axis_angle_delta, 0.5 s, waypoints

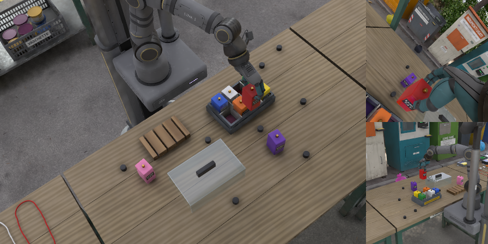R 487 142 234, 0 0 -100, 100 0 0, 45, tips 13 10 105, 20 67 105, 5 67 105. Base. Camera 1025 -375 1285, -47 23 -85, 57 81 -10

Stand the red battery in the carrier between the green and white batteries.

position: -11.8 5.4 -2.8; rotation: 0.05 -0.04 1.00 2.6; gripper: 3.1; thumb: 0.1 1.4 -0.1; index: -0.1 -0.8 0.0; middle: 0.0 -0.7 -0.1
base: 0.0 0.0 0.0
